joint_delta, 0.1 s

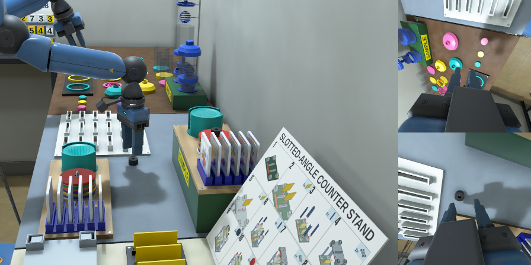R joints -2 22 58 0 -80 -24, 556 -196 51, 0 0 -100, 44 -90 0, 44. L joints 19 -13 126 -1 -90 -111, 407 333 211, 37 14 -92, -93 5 -36, 22. Torso joints 833. Base. Camera 463 -1539 630, 19 91 -37, 98 -19 5

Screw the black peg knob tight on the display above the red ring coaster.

R483519448502534458500 L499499501500500501500 B500500500
